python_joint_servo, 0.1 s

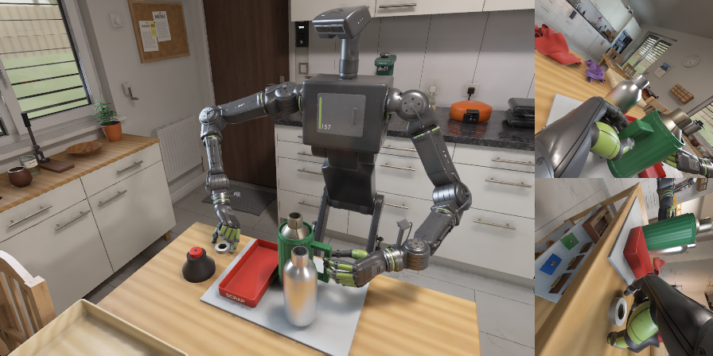R joints 56 68 -97 100 67 -6 -48, 464 -287 17, 55 -12 -82, 22 98 0, 50, tips 15 2 124, 15 91 126, 6 44 71, -10 39 62, -21 39 56. L joints 15 32 -25 84 119 -38 -3, 503 103 129, -5 -99 -14, -100 5 0, 16, tips 16 -29 125, 21 -60 125, 4 -61 125, -12 -61 122, -27 -57 109. Torso joints 462. Base. Camera 1141 280 703, -78 -43 -45, -46 88 -5
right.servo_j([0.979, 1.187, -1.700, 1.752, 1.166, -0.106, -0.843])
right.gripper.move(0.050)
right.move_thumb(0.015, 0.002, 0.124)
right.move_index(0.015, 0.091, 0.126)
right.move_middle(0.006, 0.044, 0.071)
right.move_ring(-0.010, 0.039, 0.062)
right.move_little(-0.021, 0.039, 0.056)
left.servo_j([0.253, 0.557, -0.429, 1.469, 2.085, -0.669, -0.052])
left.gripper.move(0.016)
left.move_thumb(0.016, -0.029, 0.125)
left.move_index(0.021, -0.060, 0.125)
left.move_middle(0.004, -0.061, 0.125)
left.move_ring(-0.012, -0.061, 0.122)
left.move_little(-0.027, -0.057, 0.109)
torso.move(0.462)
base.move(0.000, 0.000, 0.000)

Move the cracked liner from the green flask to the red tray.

right.servo_j([0.897, 1.249, -1.565, 1.863, 1.037, -0.186, -0.731])
right.gripper.move(0.046)
right.move_thumb(0.015, 0.007, 0.124)
right.move_index(0.015, 0.087, 0.126)
right.move_middle(0.006, 0.043, 0.074)
right.move_ring(-0.010, 0.040, 0.066)
right.move_little(-0.021, 0.039, 0.060)
left.servo_j([0.252, 0.557, -0.429, 1.471, 2.086, -0.670, -0.052])
left.gripper.move(0.002)
left.move_thumb(0.019, -0.063, 0.110)
left.move_index(0.020, -0.036, 0.114)
left.move_middle(0.004, -0.057, 0.123)
left.move_ring(-0.013, -0.058, 0.121)
